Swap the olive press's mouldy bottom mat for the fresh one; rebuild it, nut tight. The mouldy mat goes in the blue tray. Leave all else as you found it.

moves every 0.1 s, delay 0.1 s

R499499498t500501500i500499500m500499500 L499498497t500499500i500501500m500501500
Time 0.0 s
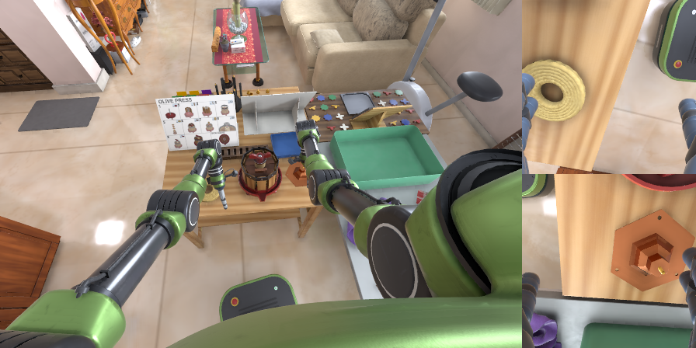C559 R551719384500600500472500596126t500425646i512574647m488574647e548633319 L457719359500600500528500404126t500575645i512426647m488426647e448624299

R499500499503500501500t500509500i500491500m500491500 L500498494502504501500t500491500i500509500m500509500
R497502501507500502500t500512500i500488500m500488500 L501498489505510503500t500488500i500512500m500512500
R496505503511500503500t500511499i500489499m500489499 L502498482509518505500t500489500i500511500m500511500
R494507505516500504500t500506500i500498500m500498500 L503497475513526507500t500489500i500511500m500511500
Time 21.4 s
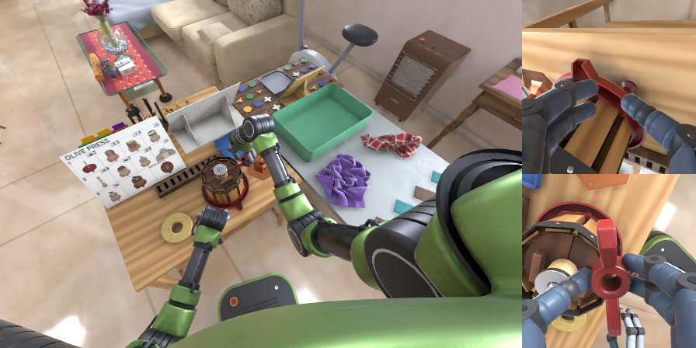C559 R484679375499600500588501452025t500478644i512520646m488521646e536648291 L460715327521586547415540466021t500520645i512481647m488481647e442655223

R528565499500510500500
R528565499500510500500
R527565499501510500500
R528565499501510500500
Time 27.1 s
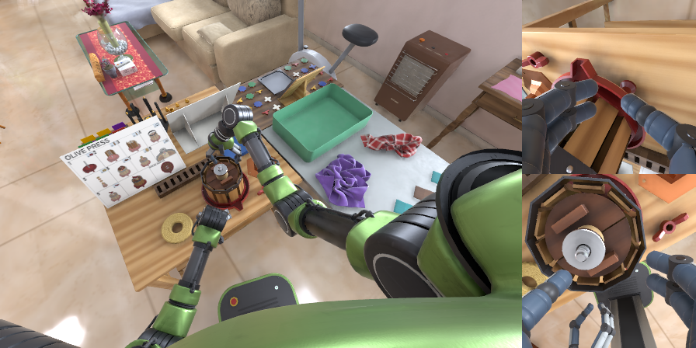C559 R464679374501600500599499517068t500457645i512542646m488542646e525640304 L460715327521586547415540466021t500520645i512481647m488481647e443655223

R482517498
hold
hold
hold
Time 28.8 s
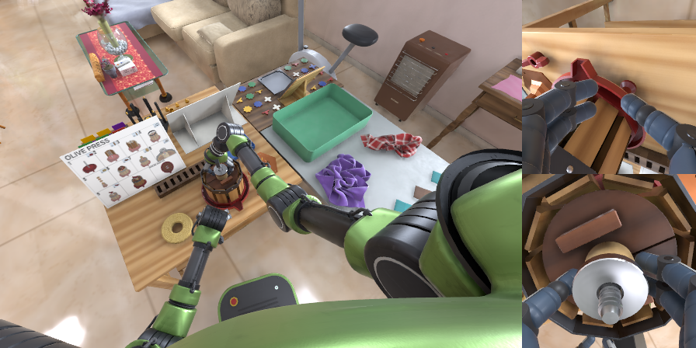C559 R457699374500600500596500526046t500468645i512531647m488531647e521637306 L460715327521586547415540466021t500520645i512481647m488481647e443655223

Rt500517495i500488497m500488497
Rt500521493i500484496m500484496
Rt500520494
Rt500521494i500483496m500482496
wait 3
R501495499
R501490499
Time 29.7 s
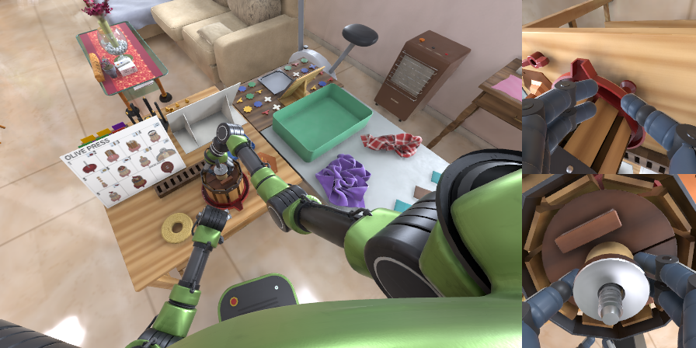C559 R457699374500600500596500526043t500470644i512530646m488530646e521637306 L460715327521586547415540466021t500520645i512481647m488481647e443655223

R501479499
R501468499
R501456499
R501448499
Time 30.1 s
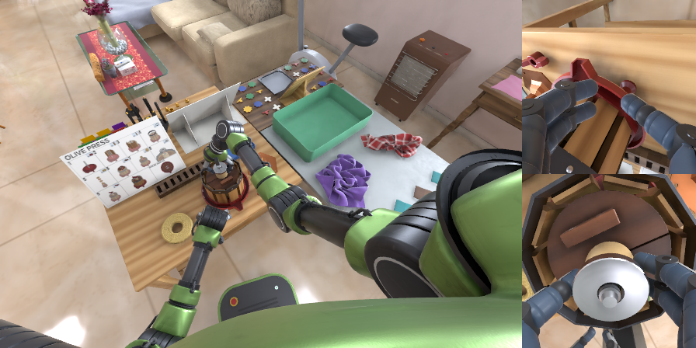C559 R457694374500600500596500526043t500470644i512530646m488530647e521638306 L460715327521586547415540466021t500520645i512481647m488481647e443655223

R503447500
R506451501500501500500
R516465503500506500500
R527479507500512500500
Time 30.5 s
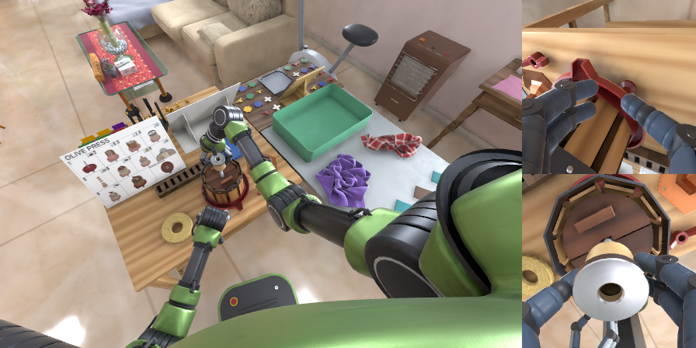C559 R458678374500600500597500526043t500470644i512530646m488530647e521637307 L460715327521586547415540466021t500520645i512481647m488481647e443655223

R540492510500518500500
R549496513500521500500
R555499515500523500500
R556500516500524500500
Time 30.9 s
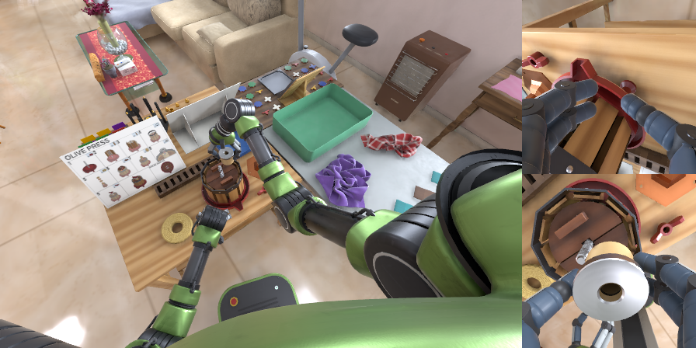C559 R469673377500600500600500509043t500470644i512530646m488530647e526640305 L460715327521586547415540466021t500520645i512481647m488481647e443655223

R556504516500524500500
R555509515500524500500
R552515514500524500500
R547520512500524499500
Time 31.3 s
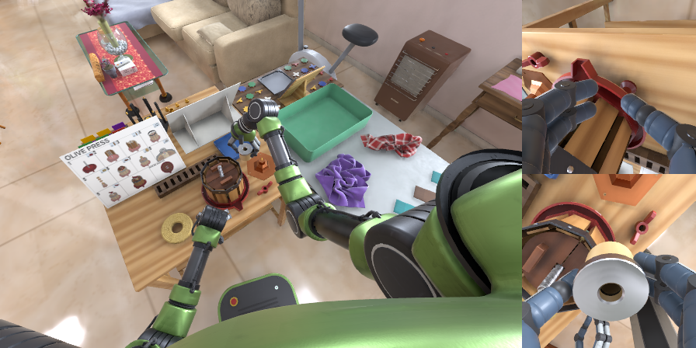C559 R487675383499600500598501482043t500470644i512530646m488530647e534643302 L460715327521586547415540466021t500520645i512481647m488481647e443655223

R542526511500524499500
R537530510500524499500
R535536509501524500500
R533540509501524500500
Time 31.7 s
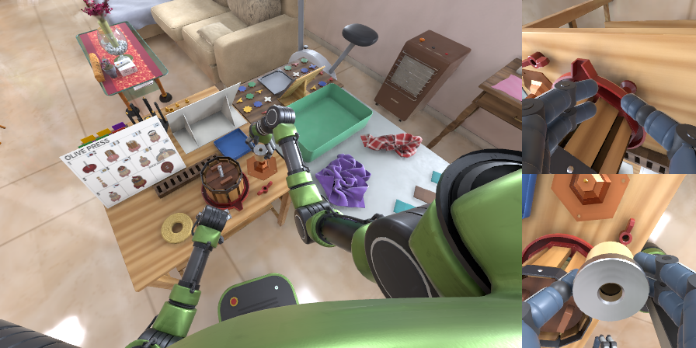C559 R502683387500600499590500456043t500470644i512530646m488530647e540646298 L460715327521586547415540466021t500520645i512481647m488481647e443655223

R533543509501524500500
R533545509501524500500
R534545509501524499500
R534546508500524499500
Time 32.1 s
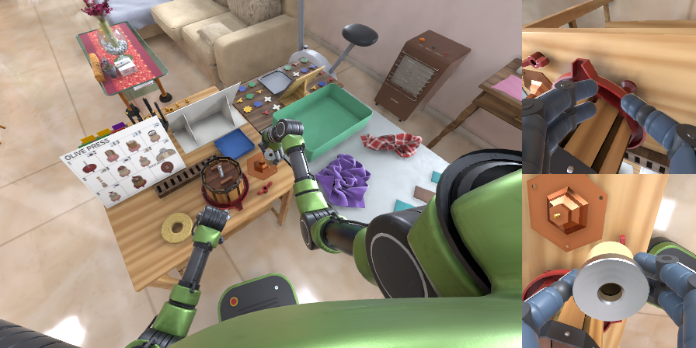C559 R513697391499600500574500433043t500470644i512530646m488530647e543648295 L460715327521586547415540466021t500520645i512481647m488481647e443655223

R533545508500524499500
R533545508501525500500
R532545509501525500500
R531544509501524500500
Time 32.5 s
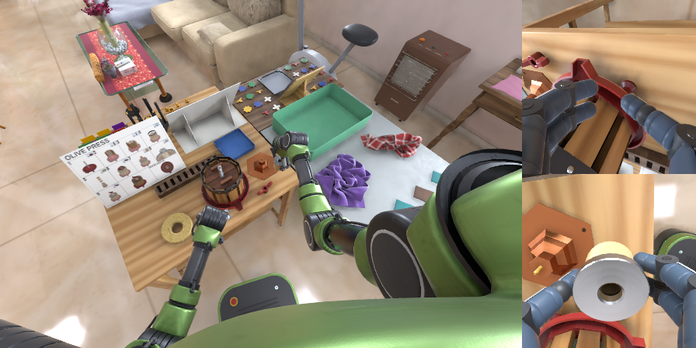C559 R524713394500600499552499415043t500470644i512530646m488530647e545648294 L460715327521586547415540466021t500520645i512481647m488481647e443655223

R526541507501519499500
R520539505501514499500
R512538503501508499500
R506536501
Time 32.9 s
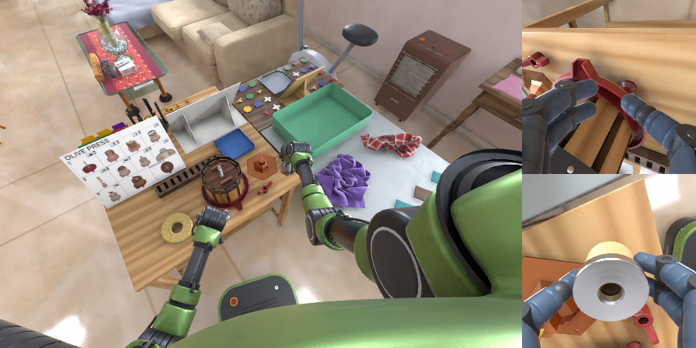C559 R533728397500600500531500405043t500470644i512530646m488530647e547647297 L460715327521586547415540466021t500520645i512481647m488481647e442655223

R501531499
R500522499
R499512499
hold
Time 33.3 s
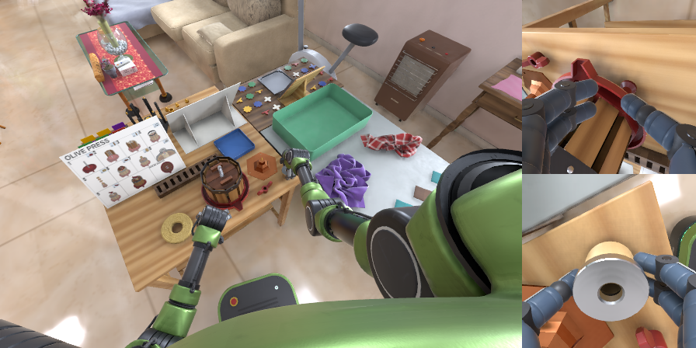C559 R535739397500600500528500404042t500470644i512530646m488530647e546644304 L460715327521586547415540466021t500520645i512481647m488481647e442655223

hold
hold
hold
R500499499
Rt500515496i500487497m500486496 L500498500500501500500
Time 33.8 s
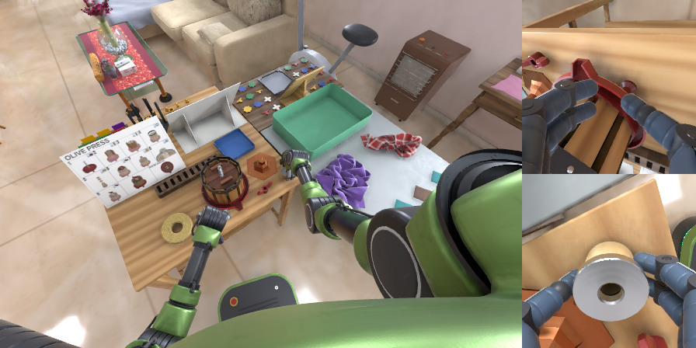C559 R534740397500600500528500404042t500470644i512530646m488530647e546644304 L460715327521586547415540466021t500520645i512481647m488481647e442655223

Rt500505499i500495499m500495499 L500491504497508501500
R500498499t500499500i500501500m500501500 L501482510493515502500
R500492499t500498500i500502500m500502500 L502471517489525503500
R500484499t500498500i500503500m500503500 L503464522486531503500
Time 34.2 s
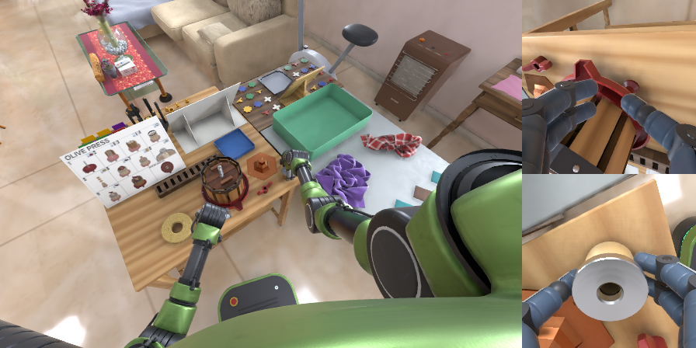C559 R535740397500600500528500404045t500469645i512531646m488531647e546644304 L460713329524587543412538471021t500520645i512481647m488481647e443655225

R500472499t500497500i500504500m500504500 L504460525484535504500
R500464497t500499501i500499500m500499500 L504458526483536504500
R496459494503497502500t500509499i500492499m500492499 L505458526483537504500
R492460489505494503500t500518496i500485497m500485497 L505459525483537504500
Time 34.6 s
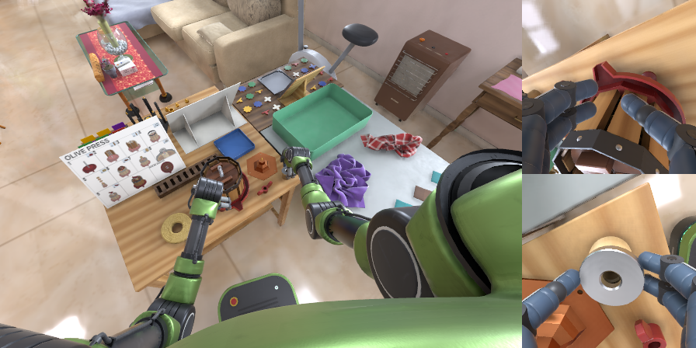C559 R535733397500600500528500404052t500465645i512534647m488535647e547646299 L462701336531593517405532500021t500520645i512481647m488481647e446654241

R487466483509489505500t500522494i500482496m500482496 L505464525483537504500
R483471478512486506500t500499502i500500501m500499501 L505470526483537505500
R481475475514484507500t500498503i500497502m500497502 L507479532485537508500
R480476475515484507500t500497504i500500503 L509487537488538511500
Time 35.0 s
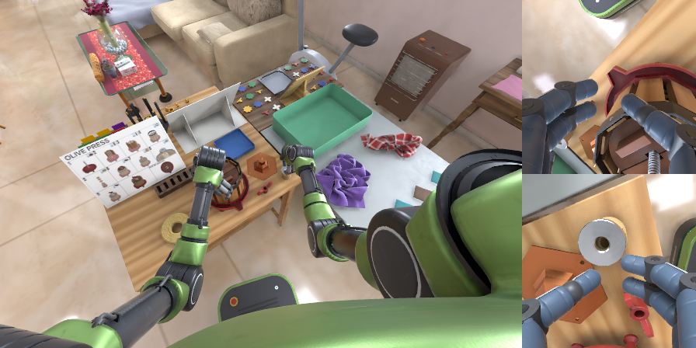C559 R531721393495600509537510408019t500483642i512519644m488519644e548651287 L464690344527595486411531533021t500520645i512481647m488481647e450649262

R482478477514485507500t500502501i500497501 L510496541490538513500
R484482480512486506500t500504500i500496500m500496500 L510504541491536514500
R490488487508491504500t500503499i500497499m500498499 L508505530494526510500
Rt500511496i500491497m500492497 L504504516
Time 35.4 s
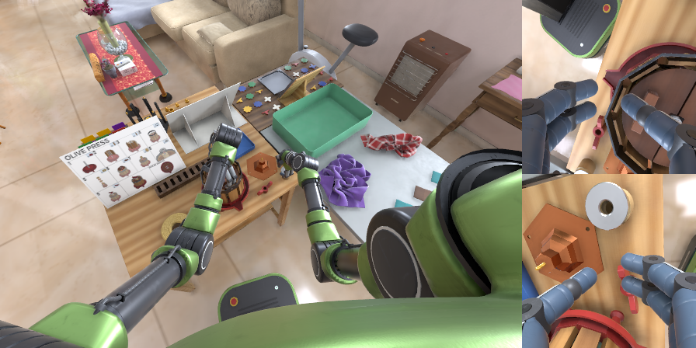C559 R525714386486596523551527418021t500481645i512519647m488518646e549654273 L466687357503594465428527564021t500520645i512481647m488481647e457639281

Rt500502500i500497500m500498500
Rt500504499i500496499m500497500 L499500500
Rt500497503i500502502m500501502
Rt500503499i500497499m500498499 L499499498501500500500
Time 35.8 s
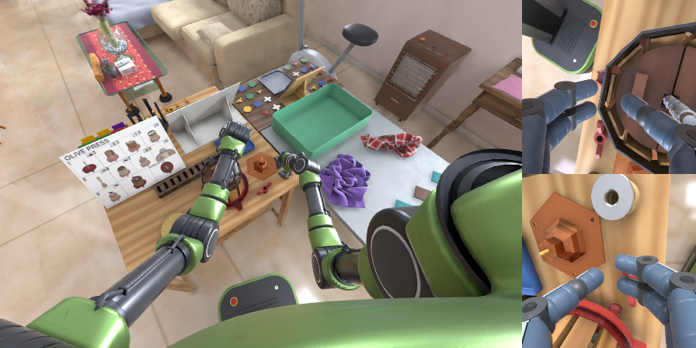C559 R523713385483595525554531421010t500486644i512514646m488514645e549654271 L467688361494593463436525572021t500520645i512481647m488481647e459635285

Rt500498501i500501501m500501501
Rt500498501
Ri500502501
L500500501500502501500
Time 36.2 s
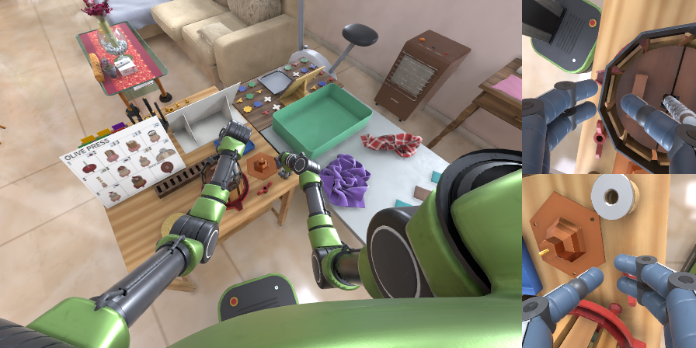C559 R523713385483595525553531421011t500486645i512514646m488514646e549654271 L467688361494593463436525572021t500520645i512481647m488481647e459635285

L501502506499506502500
L502503510498509503500
L503504512498511504500
L503503509498509503500
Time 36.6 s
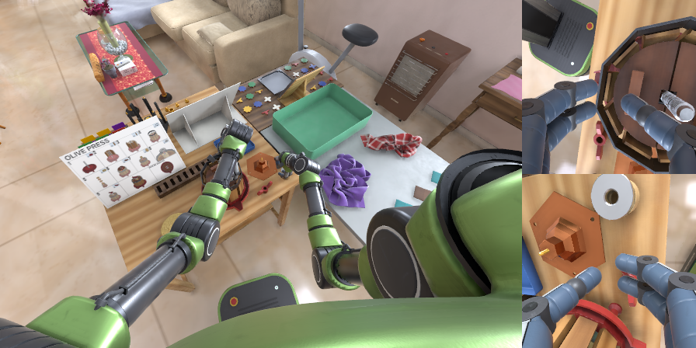C559 R523713385483595525553531421013t500484646i512514647m488515647e549654271 L467689363490592462440525576021t500520645i512481647m488481647e461633288

L502501505
hold
hold
hold
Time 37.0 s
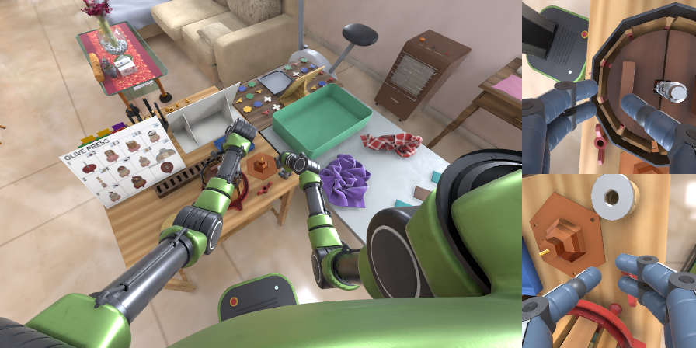C559 R523713385483595525553531421013t500484646i512514647m488515647e549654271 L468690365485591462444524579021t500520645i512481647m488481647e461631289

hold
L499501499501500501500
L497508501504500503500
L495516502507500505500
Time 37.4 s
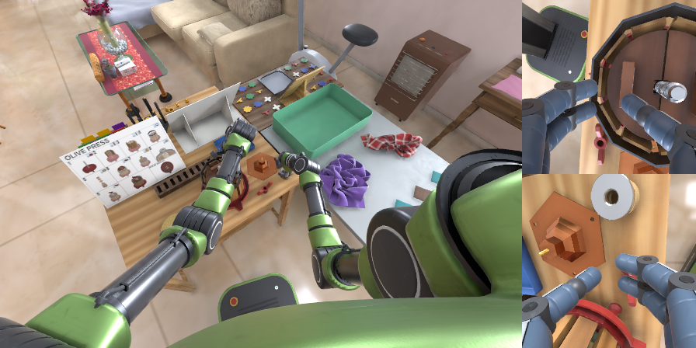C559 R523713385483595525553531421013t500484646i512514647m488515647e549654271 L468690365485591462444524580021t500520645i512481647m488481647e462631289

L494523503509500506500
L494526502509500506500
L495524501
L496520499t500496500i500504500m500504500
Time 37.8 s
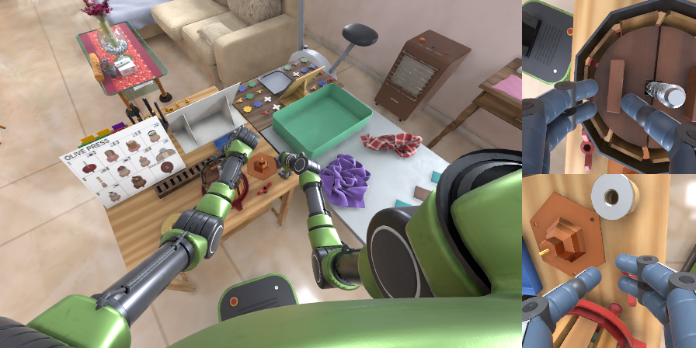C559 R523713385483595525553531421013t500484646i512514647m488515647e549654271 L466696367480593470443514581021t500520645i512481647m488481647e462633287

L498512499502500501500i500505500m500505500
L499506499t500496500i500505500m500505500
Lt500496500i500505500m500505500
Lt500496500i500499500m500505500
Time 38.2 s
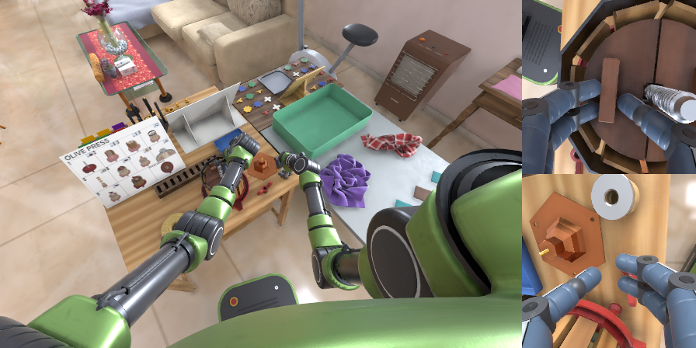C559 R523713385483595525553531421013t500484646i512514647m488515647e549654271 L465702367478593472443511581014t500516645i512485647m488485647e462633286

Lt500501500i500501500m500501500
L499500499t500493497i500507497m500506497
Lt500485493i500513495m500512495
Lt500480490i500517493m500516493
L499497499
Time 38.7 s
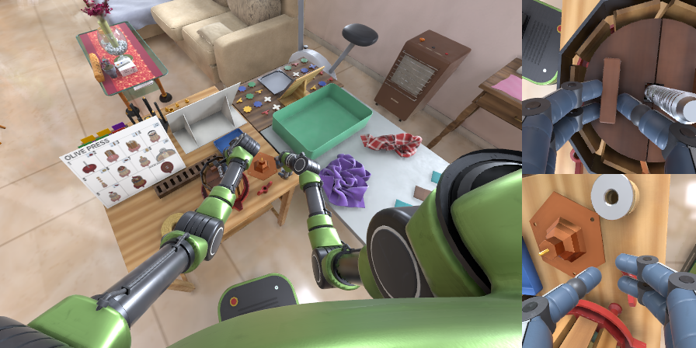C559 R523713385483595525553531421013t500484646i512514647m488515647e549654271 L465702367478593472443510581009t500514645i512487646m488488646e462633287

L500493498
L500486498499500499500
L500478498497500498500
L501471496494500496500
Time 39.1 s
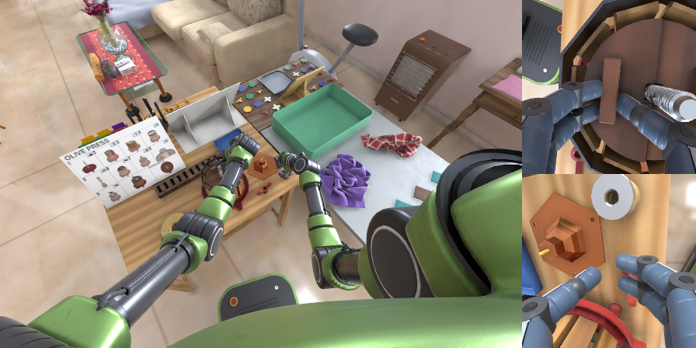C559 R523713385483595525553531421013t500484646i512514647m488515647e549654271 L465700367478593472443511581008t500513644i512487646m488488646e462634286

L504466492491500494500
L503468485491499493500
L498473474493498495500
L487481462496495498500
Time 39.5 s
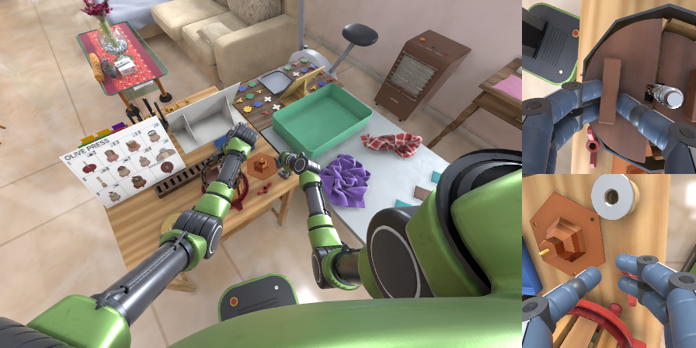C559 R523713385483595525553531421013t500484646i512514647m488515647e549654271 L467691365483592465444520580008t500513644i512487646m488488646e461633287

L475485452498493499500
L466488445499491500500
L461489441499490500500
L459494440499489500500
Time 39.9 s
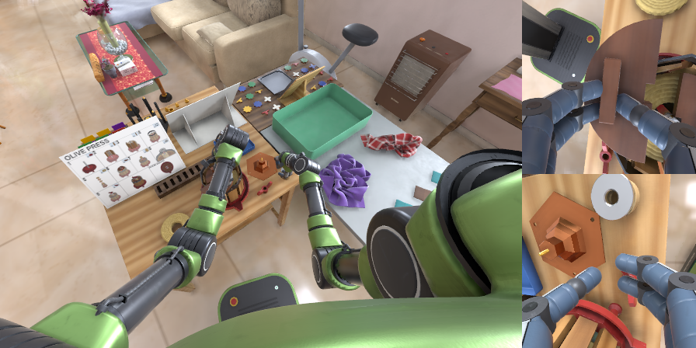C559 R523713385483595525553531421013t500484646i512514647m488515647e549654271 L459685349489591461438524575008t500513644i512487646m488488646e454644272

L460502441499488500500
L464518448499487501500
L472537459499487501500
L481554472500487501500
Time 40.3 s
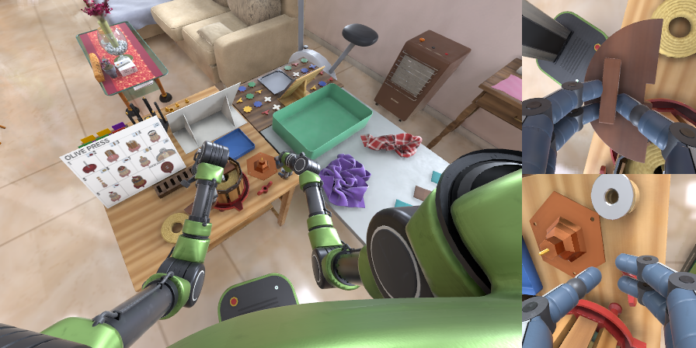C559 R523713385483595525553531421013t500484646i512514647m488515647e549654271 L447687331494591460428524565008t500513644i512487646m488488646e448651257

L490564485500488500500
L496569493500489500500
L498571497500490500500
L499568498501491502500
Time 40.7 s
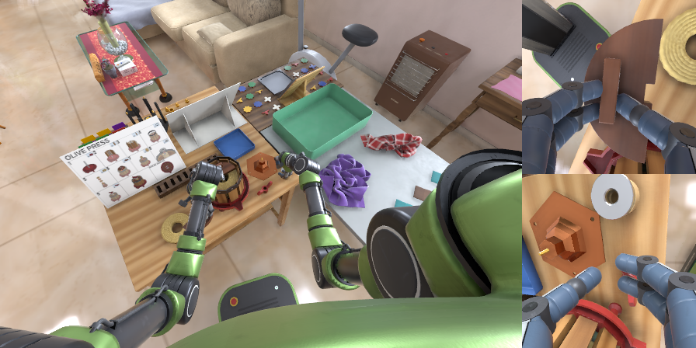C559 R523713385483595525553531421013t500484646i512514647m488515647e549654271 L443705326499591459421525556008t500513644i512487646m488488646e447652253

L500563498503492504500
L501555498505494506500
L501547498507497509500
L501537499506499509500
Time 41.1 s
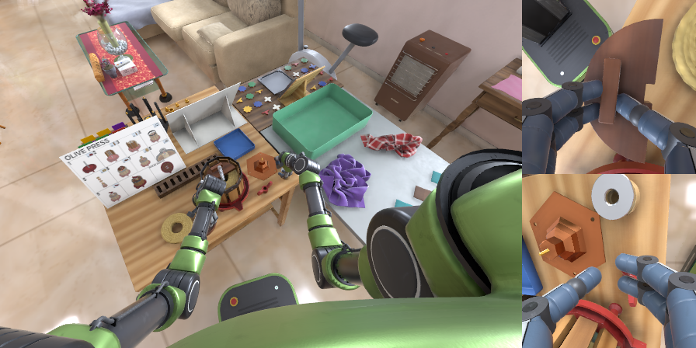C559 R523713385483595525553531421013t500484646i512514647m488515647e549654271 L443729326499592461414520548008t500513644i512487646m488488646e448651256

L500528498504500507500t500482492m500516493
L500518499
L500509499
hold
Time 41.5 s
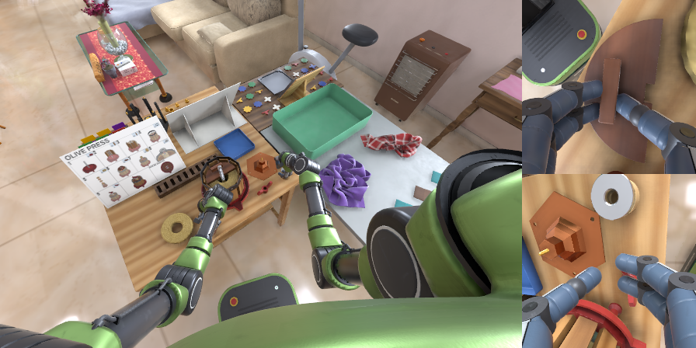C559 R523713385483595525553531421013t500484646i512514647m488515647e549654271 L443738325492593464413511548008t500513644i512487646m488488646e449650258

L500500499501500500500
hold
hold
Lt500487494i500512495m500512495
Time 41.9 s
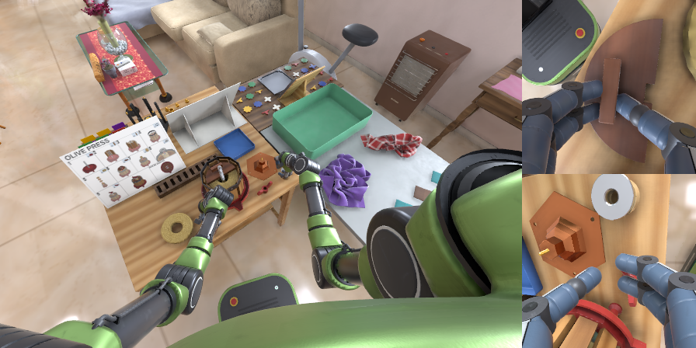C559 R523713385483595525553531421013t500484646i512514647m488515647e549654271 L443739326492593465413511548008t500513644i512487646m488488646e449650258

Lt500495498i500504498m500504498
Lt500501500i500499500m500499500
Lt500502500i500498500m500498500
Lt500503500i500497500m500497500
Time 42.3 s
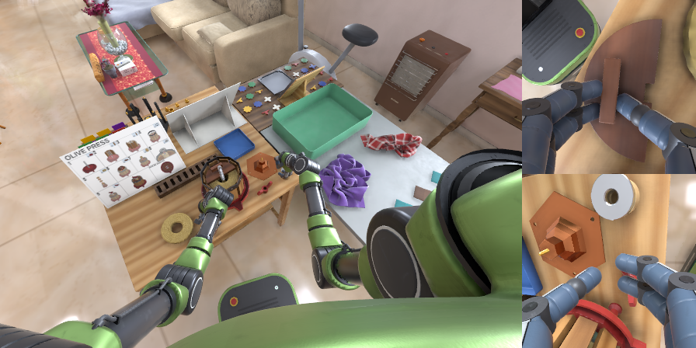C559 R523713385483595525553531421013t500484646i512514647m488515647e549654271 L443739326492593465413511548010t500514644i512486646m488487646e449650258

hold
hold
Li500498500m500498500
L500498499t500501501m500498500
L500492499
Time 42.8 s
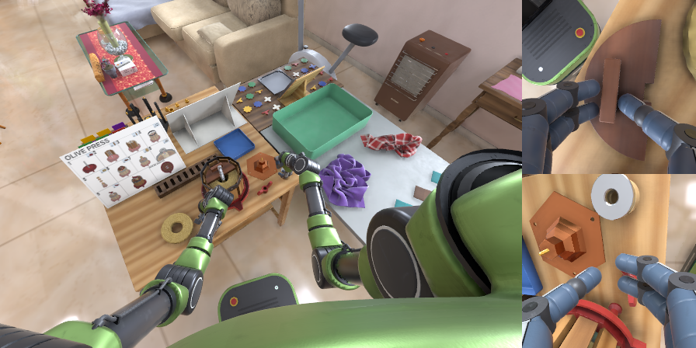C559 R523713385483595525553531421013t500484646i512514647m488515647e549654271 L443739326492593465413511548017t500517644i512483646m488484646e449650258

L500485499t500501501
L499476500498500496500t500501500
L499471500496499491500t500502500i500499500m500499500
L498465502498492487500
